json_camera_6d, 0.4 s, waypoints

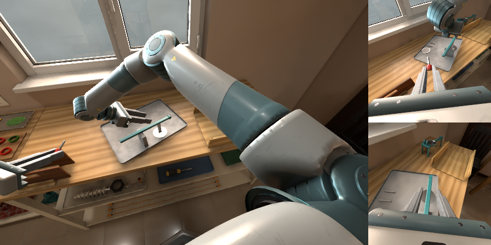R -183 -22 727, 60 10 79, 61 59 -54, 42. L -437 107 514, 23 -19 95, 96 21 -19, 16. Base. Camera 676, 0 -68 -73
{"right": {"position": [-0.183, -0.022, 0.727], "rotation": [0.518, -0.805, -0.290, 0.609, 0.585, -0.536], "gripper": 0.042}, "left": {"position": [-0.437, 0.107, 0.514], "rotation": [0.164, -0.960, -0.229, 0.959, 0.210, -0.191], "gripper": 0.016}, "base": [0.000, 0.000, 0.000]}

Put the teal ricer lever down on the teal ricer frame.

{"right": {"position": [-0.164, 0.012, 0.785], "rotation": [0.518, -0.803, -0.293, 0.601, 0.586, -0.543], "gripper": 0.042}, "left": {"position": [-0.437, 0.107, 0.514], "rotation": [0.164, -0.960, -0.229, 0.959, 0.209, -0.191], "gripper": 0.000}, "base": [0.000, 0.000, 0.000]}
